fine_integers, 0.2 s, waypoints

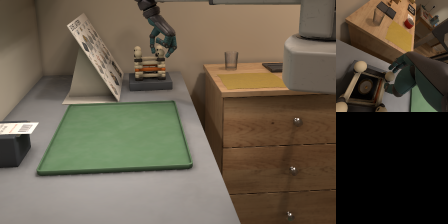R 646 -289 138, 23 5 -97, -95 -22 -24, 39, tips 14 20 122, 24 75 123, 6 74 123, -8 30 76, -17 31 67. Base. Camera -7 1170 431, 38 -87 -31, -92 -39 -2
64605,-28937,13754,-23026,18382,-2182,3906,1378,2037,12219,2400,7464,12290,597,7422,12304,-832,3031,7634,-1724,3118,6703,0,0,0

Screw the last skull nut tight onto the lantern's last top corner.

64293,-28818,16530,-23117,18347,-2167,4048,1484,1892,12207,2394,7618,12290,599,7622,12304,-833,3064,7705,-1758,3267,7063,17,7,0
